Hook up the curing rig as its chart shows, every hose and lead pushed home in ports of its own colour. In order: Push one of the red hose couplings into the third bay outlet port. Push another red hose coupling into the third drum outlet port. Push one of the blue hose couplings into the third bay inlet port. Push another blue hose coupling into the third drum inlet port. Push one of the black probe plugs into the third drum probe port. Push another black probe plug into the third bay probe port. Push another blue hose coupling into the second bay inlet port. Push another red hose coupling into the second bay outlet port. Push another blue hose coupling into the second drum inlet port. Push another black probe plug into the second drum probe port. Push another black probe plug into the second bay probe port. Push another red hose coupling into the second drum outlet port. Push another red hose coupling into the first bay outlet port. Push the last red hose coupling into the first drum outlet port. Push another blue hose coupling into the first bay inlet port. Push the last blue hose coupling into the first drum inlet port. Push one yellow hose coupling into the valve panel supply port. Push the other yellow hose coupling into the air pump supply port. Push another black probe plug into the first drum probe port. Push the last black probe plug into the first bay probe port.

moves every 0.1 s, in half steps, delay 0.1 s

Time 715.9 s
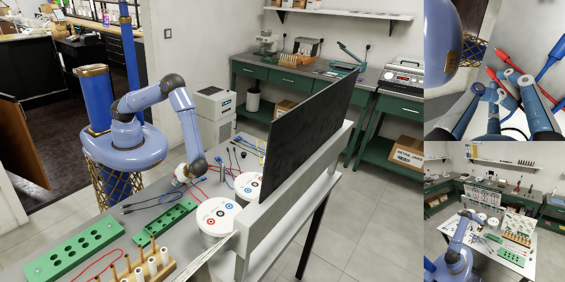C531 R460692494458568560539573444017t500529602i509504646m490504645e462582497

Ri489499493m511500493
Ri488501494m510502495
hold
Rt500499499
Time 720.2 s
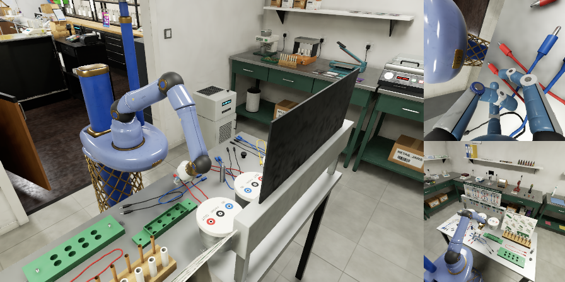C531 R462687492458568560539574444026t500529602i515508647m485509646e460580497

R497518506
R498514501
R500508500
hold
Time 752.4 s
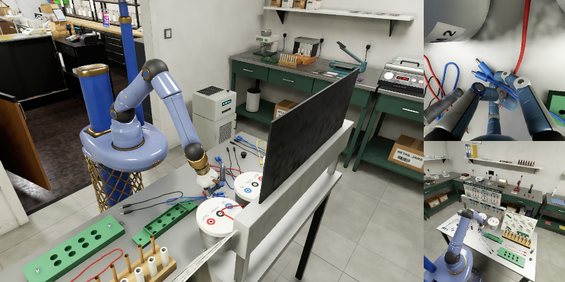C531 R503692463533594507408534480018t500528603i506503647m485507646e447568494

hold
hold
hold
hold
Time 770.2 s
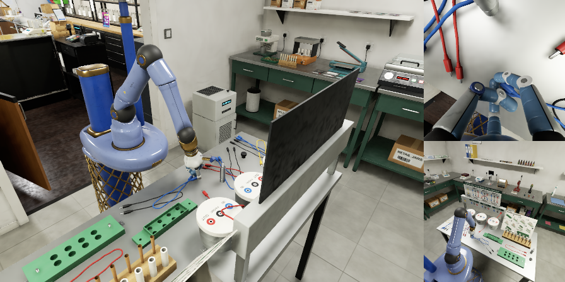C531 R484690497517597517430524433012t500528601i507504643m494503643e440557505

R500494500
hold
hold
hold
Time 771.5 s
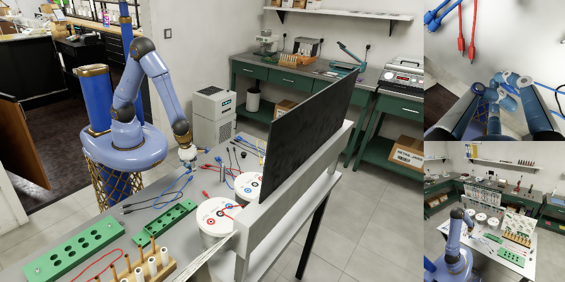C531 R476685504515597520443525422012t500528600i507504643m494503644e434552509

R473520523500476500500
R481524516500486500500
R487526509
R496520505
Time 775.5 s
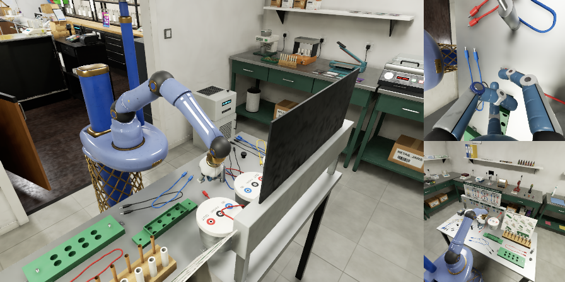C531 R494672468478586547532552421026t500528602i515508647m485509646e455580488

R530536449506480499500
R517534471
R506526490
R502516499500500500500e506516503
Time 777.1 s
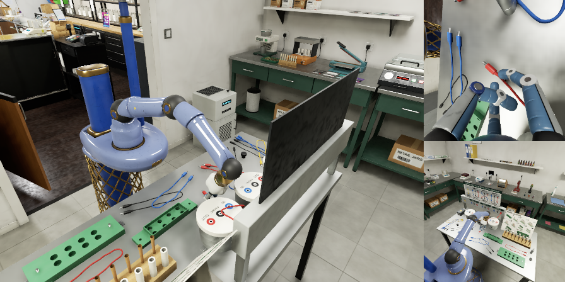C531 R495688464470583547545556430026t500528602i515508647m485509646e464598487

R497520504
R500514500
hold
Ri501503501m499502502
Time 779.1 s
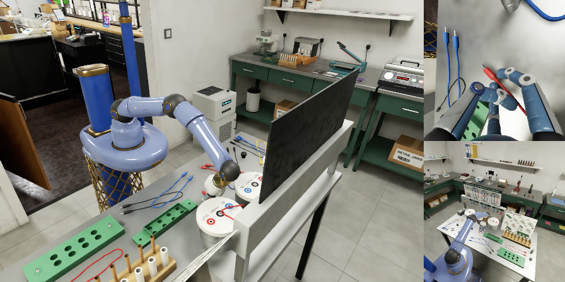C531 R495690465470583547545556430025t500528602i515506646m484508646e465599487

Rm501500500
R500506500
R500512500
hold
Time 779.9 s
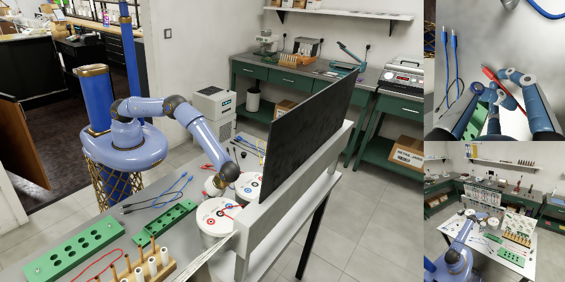C531 R495691465470583547545556430024t500528602i514507646m486507646e465599487

Ri502510503m497510503
Ri492501501m509500500
Ri484493491m516493491
Ri485494491
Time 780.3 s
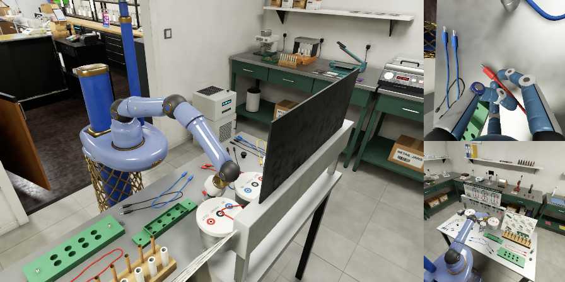C531 R495691465470583547545556430017t500528602i509506646m491506646e465599487

Ri491498494m509497494
Ri490501496m509500496
hold
Rt500500498
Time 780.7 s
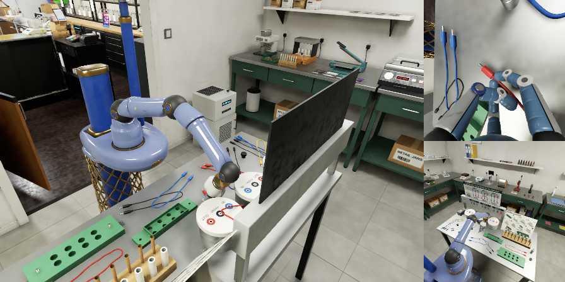C531 R495692465470583547545556430016t500528602i509504644m491504644e465600487

hold
hold
hold
R501478497
R499454494498504501500
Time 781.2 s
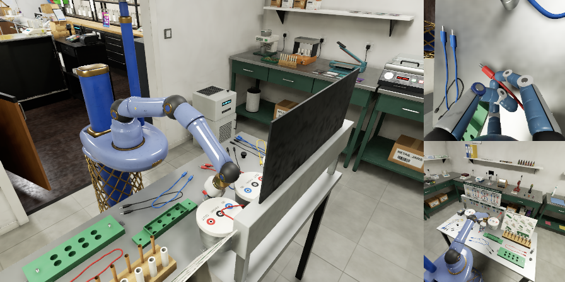C531 R495692465470583547545556430016t500528600i509504645m491505644e465600487

R499438485489526506500
R497434481480552513500
R498438479474568516500
R498446479474574516500
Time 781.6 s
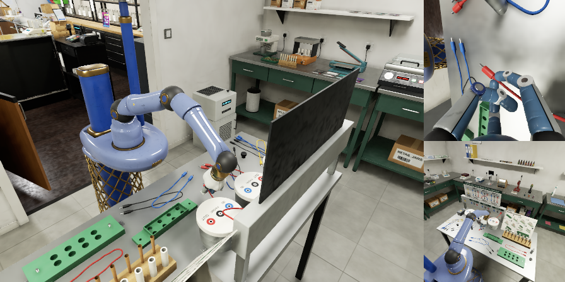C531 R495678461478587544517548414016t500528601i509504645m491505644e461588490

R498452479479578515500
R497458477481578515500
R498460479482580514500
R499462480484582513500
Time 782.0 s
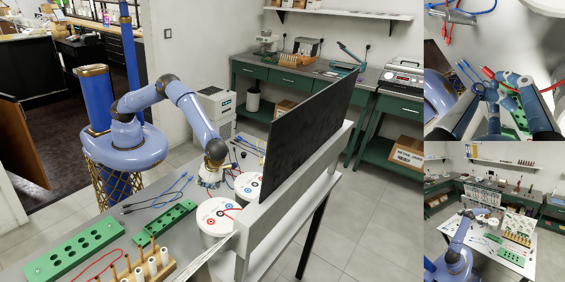C531 R495669456492592539462533414016t500528600i509504644m491505644e458579494

R498466479488582511500
R498468479491582509500
R496470479495582507500
R496470479497584506500
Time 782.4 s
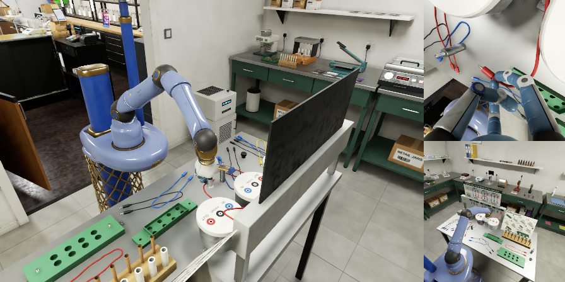C531 R495663452505594533422524443016t500528600i509504644m491505644e456574497

R498470479498584505500
R498472479502584504500
R498474479505584502500
R498474479509584500500
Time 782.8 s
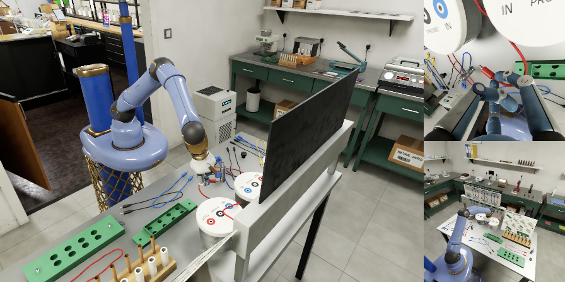C531 R495657447522595524402521506016t500528600i509504644m491505644e452567502

R498476479512582498500
R498476479513582495500
R498478479517582494500
R498476479520582494500
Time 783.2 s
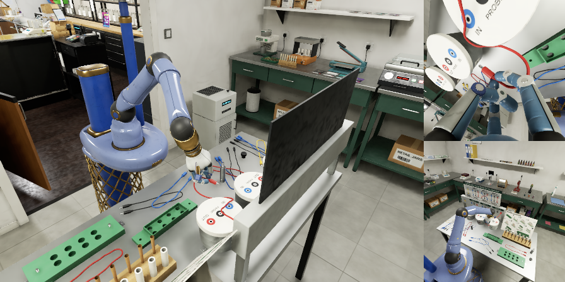C531 R495652442536592515424520561016t500528600i509504644m491505644e449563504

R499478476523580493500
R498480474526578489500
R498480474528578488500
R497480472531578486500e495494507
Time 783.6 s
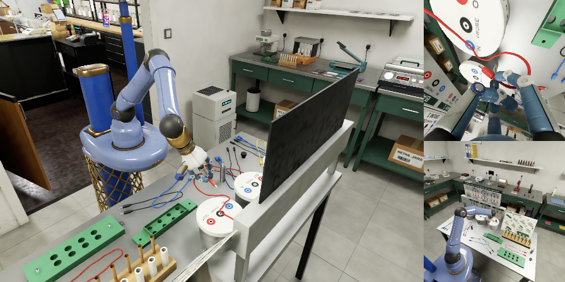C531 R495647437549587507471509595016t500528601i509504644m491505644e447561506

R498482474532576483500
R500482473536574482500
R498482470537572481500
R498484470538570478500
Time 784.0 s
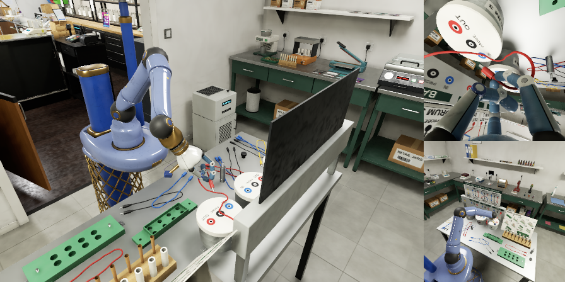C531 R495643431561580497524485596016t500528600i509504644m491505644e445560506

R499488467542568476500
R498488465545566474500
R499490462547564473500
R498492461546562472500
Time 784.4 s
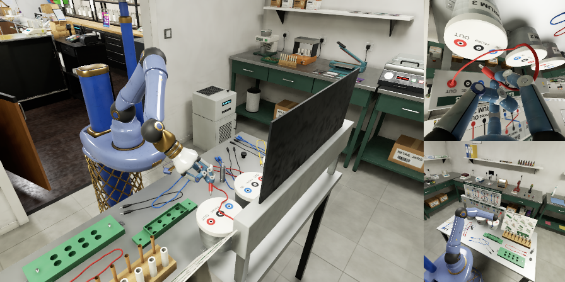C531 R495641424569571490556456570016t500528600i509504644m491505644e444560504

R499496458549560468500
R499502455551558467500e504516473
R499510451552556466500
R501520450551550467500
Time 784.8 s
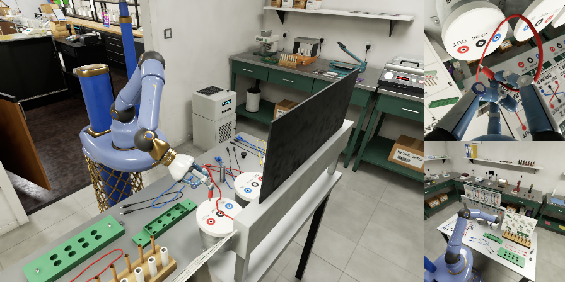C531 R496641414579558480561422515016t500528600i509504644m491505644e444563497

R499532454542540472500
R499542462533530476500
R500538478518518486500
R499530489
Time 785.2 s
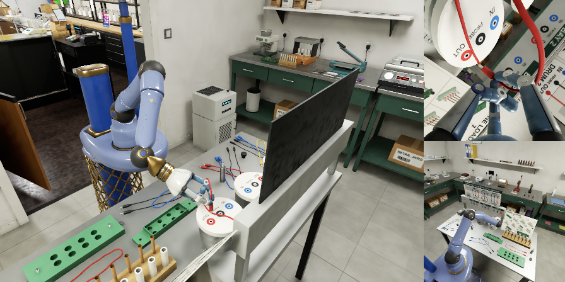C531 R496647406582551475548414483016t500528600i509504644m491505644e445568490

R499518498
R502508499
R500504500500500500500
hold
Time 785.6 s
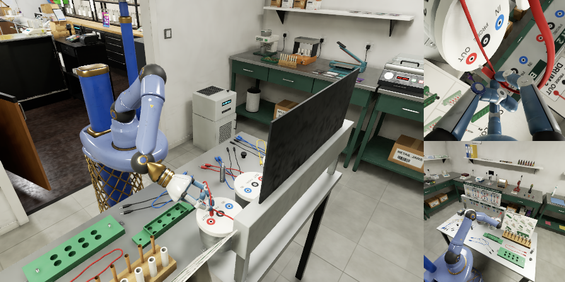C531 R496651405582550474547414482016t500528601i509504644m491505644e445571488

hold
hold
R497510504504500503500
R495522507507500505500
R496522505506500503500
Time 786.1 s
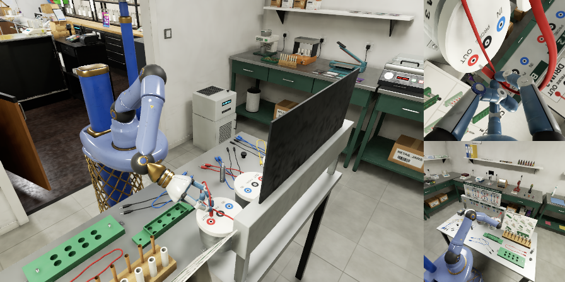C531 R495652406582552475548415481016t500528600i509504644m491505644e446571487

R500514500
R501508497
R503506496
R503506496
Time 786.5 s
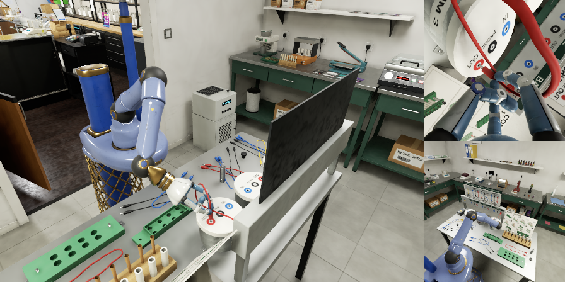C531 R495655406581553476549415479016t500528600i509504644m491505644e446573486

R501508497
R500508500
R499508503
hold
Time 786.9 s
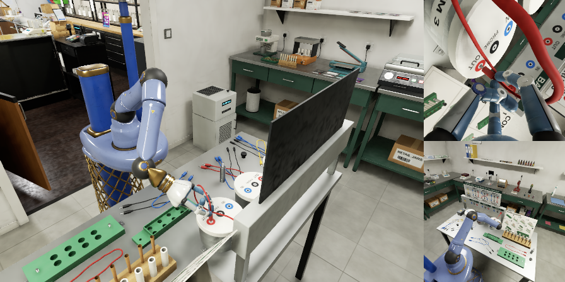C531 R495657406581553476549415479016t500528600i509505644m491506644e446574485

R500504500
hold
hold
R501502502501500502500
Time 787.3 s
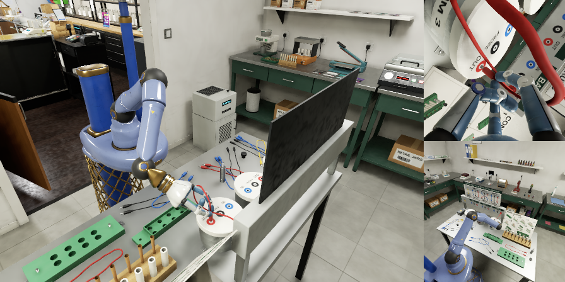C531 R495657406582553476549415479017t500528600i509505645m491506645e447574485

R501502502503498510500
R501502502503498519500
R502500499504498525500e516500519
R502502499504498525500
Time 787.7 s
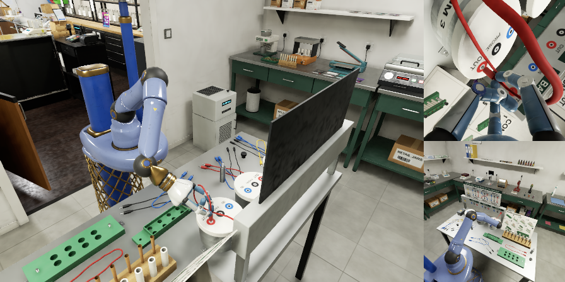C531 R495657406577560478556420478017t500528600i509506645m491507645e447573486

R502502499504498525500
R500504500504498525500
R500504500505498527500
R502506499505498527500
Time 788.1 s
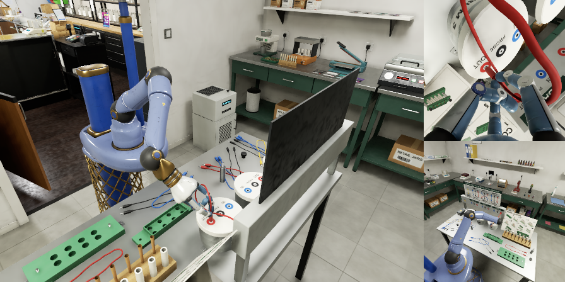C531 R495657406566573481569431477017t500528600i509506645m491507645e450574490

R502508499504498525500
R502512499503496523500
R500516500504498516500
R498520501
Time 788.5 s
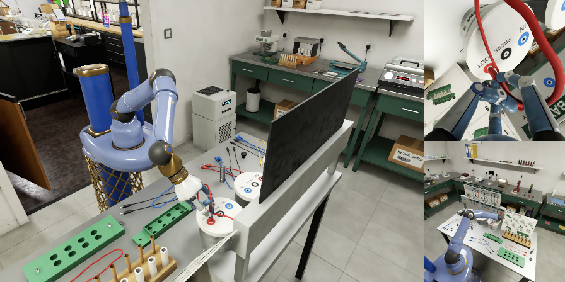C531 R494658406553583484580444477019t500528600i508508645m491508645e454576491

R496522502t500500502
R495520503t500500499
R496518505i490494495m510494495
R497514504m510492494
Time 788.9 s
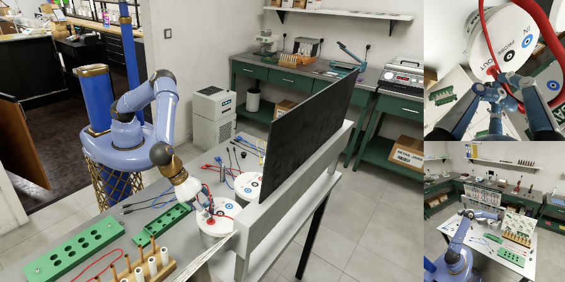C531 R493660406553583484580445477022t500528600i509511645m491512645e454576491

R503506501i490491494m510490494
R506498499t500500501
R508490498
R506488499t500500502
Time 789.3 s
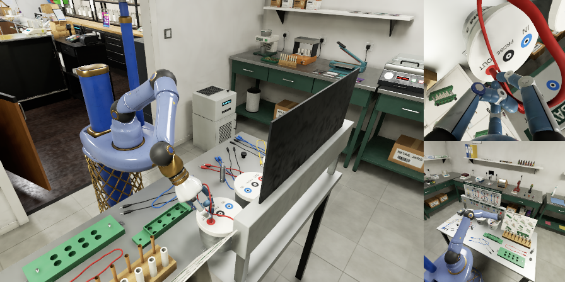C531 R495659406553584485580445476017t500528600i509506645m491507645e454577491

Rt500500502i490498495m510497495
R500494500i490499495m511498495
Ri489499495m512498494
Rt500500498i489498494
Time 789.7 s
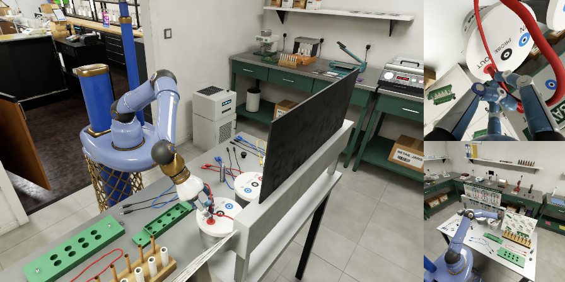C531 R495658406552584485581446476015t500528602i508503644m491504644e454577491

Ri504503499m496503499
Ri507504499m493504499
Ri507505499
Ri509506501m491505501
Rt500500501i504503502m497502502
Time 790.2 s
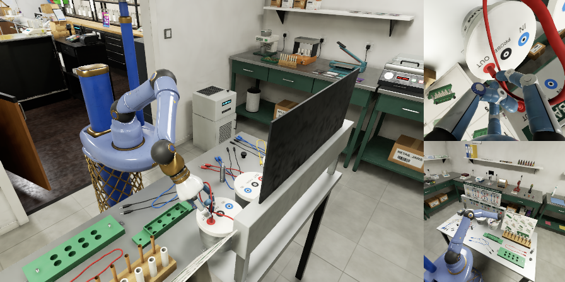C531 R495658406552584485580446476024t500528600i514507643m486508643e454576491

Ri501501503m500501503
Rt500500502i498500502
Rm502499501
Ri499500501
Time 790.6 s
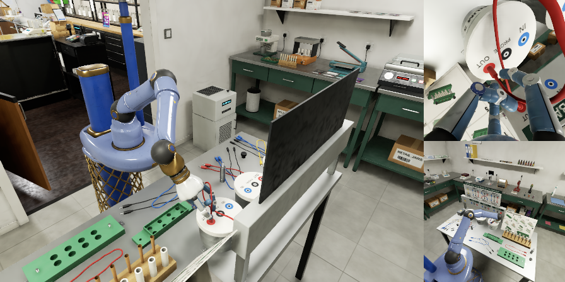C531 R495658406552584485580446476027t500528602i516509646m485509646e454576491

Ri499500501
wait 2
R488484508
R474470520498496501500
R464468539491476505500
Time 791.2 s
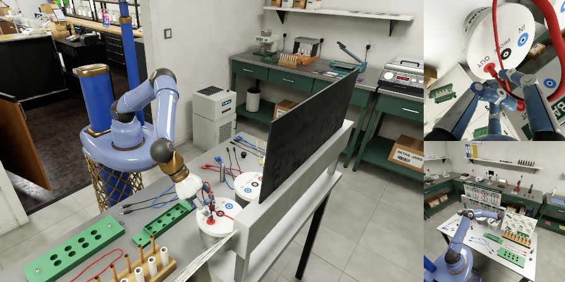C531 R493655408552584485581445477026t500528602i515509647m485509646e453573493

R462478553482454509500
R468488559476438510500
R471496558473430509500
R477504552473426509500
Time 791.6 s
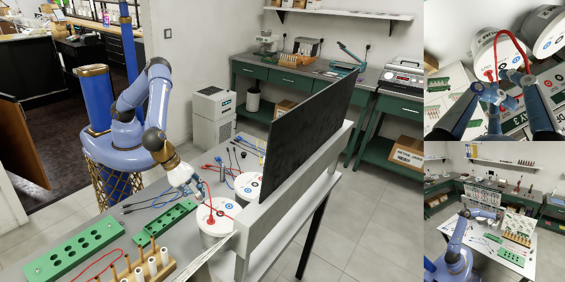C531 R486652419552585492585450519026t500528602i515509647m485509646e448565499

R481508546472424508500
R484508544473424505500
R484508542474424502500
R486510539473424500500
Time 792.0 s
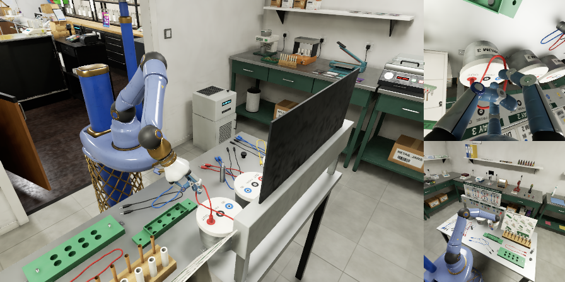C531 R482653429550586503562461569026t500528602i515509647m485508646e444562499

R488510538474424498500e493496499
R488510538475424495500
R488510538475424495500
R489512535474424493500
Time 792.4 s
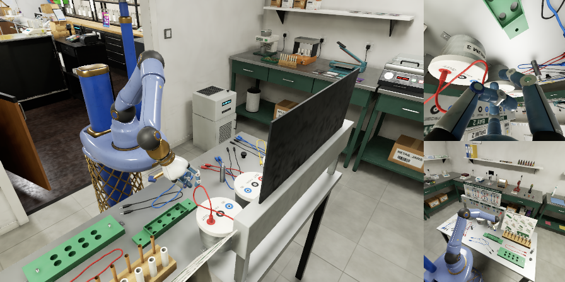C531 R479656437548587514514476596026t500528602i515509647m485508646e442561499

R489512535474424489500
R490512532475424486500
R490512532477426485500
R491512534478426484500
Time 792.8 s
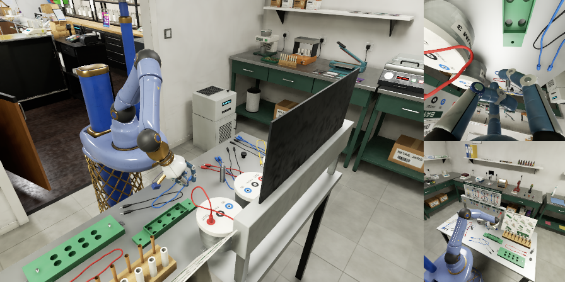C531 R477658444546586524460495592026t500528602i515509647m485508646e439560497

R491514534479426481500
R491514534478424480500
R491514534479424477500
R491514534480426474500
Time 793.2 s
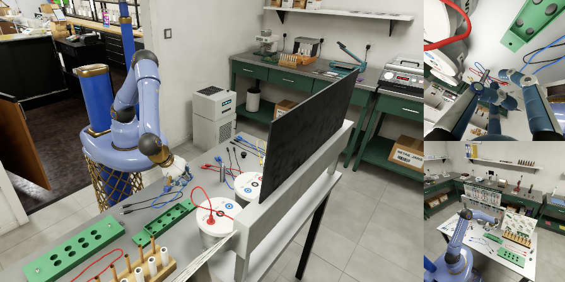C531 R476661451542584534424513563026t500528602i515509647m485508646e438560495

R489516535481428472500
R490518537481428472500
R492518536482428469500
R492520538483428466500
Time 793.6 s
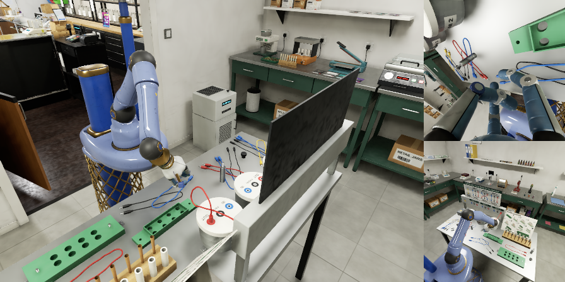C531 R473665460538581545408539508026t500528602i515509647m485509646e436561492

R491520539484430465500
R488522542483432464500
R491526543485432463500
R490532546487434462500e504512487
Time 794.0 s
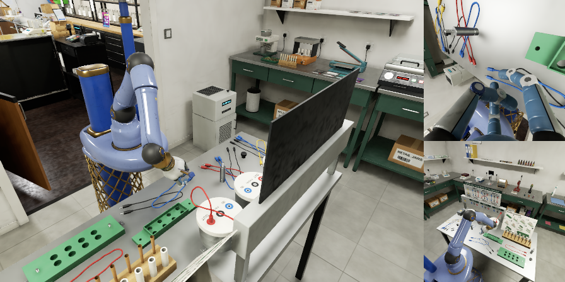C531 R471669469534577554430559460026t500528602i515509647m485509646e434562489

R492536549487438462500
R492540549490450467500
R491542543494462476500
R495536530498480488500
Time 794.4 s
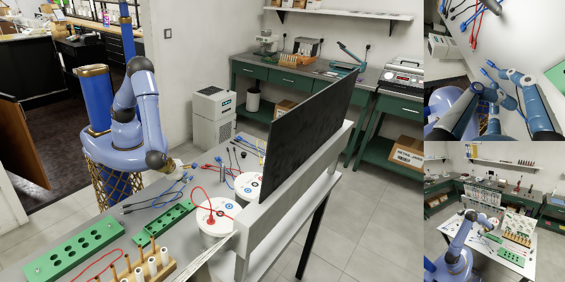C531 R470677479531573561464568436026t500528602i515509647m485509646e435565486

R499526516
R500514509
R502508504
hold
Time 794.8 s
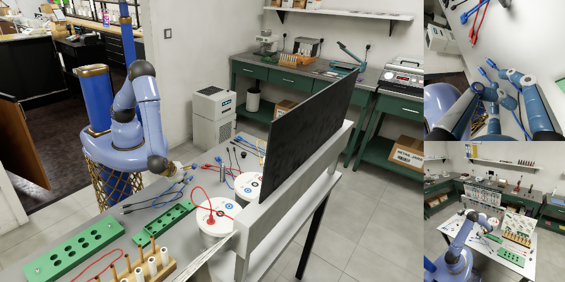C531 R470681482530573562468569435026t500528602i515509647m485508646e437567485

hold
hold
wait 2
R506508517496492500500
R515516533494486501500
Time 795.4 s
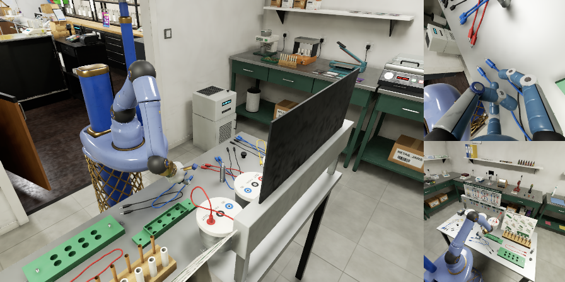C531 R470682482530573561468568435026t500528602i515509647m485509646e437567485

R519520542493484504500
R517520538495486503500
R512522528496492502500
R507522514
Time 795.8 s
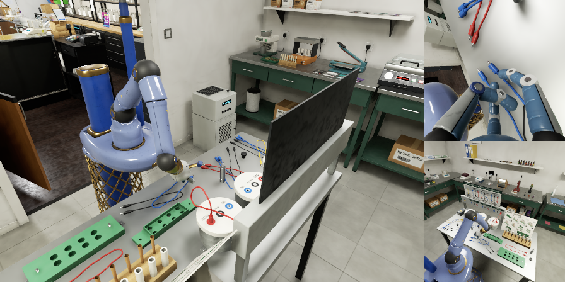C531 R473685489523576561473565429026t500528602i515509647m485509646e441567488

R502518504
R500512500
hold
R500502500
